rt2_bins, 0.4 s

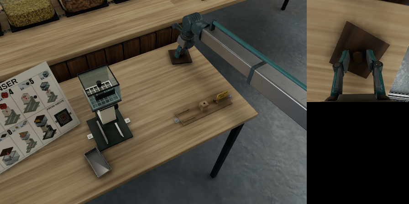R 1101 47 811, 20 4 -98, 17 -98 0, 38. Base. Camera 263 692 1750, 53 -30 -79, -49 -87 1

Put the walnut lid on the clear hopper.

0 128 128 128 128 128 128 255 128 128 128
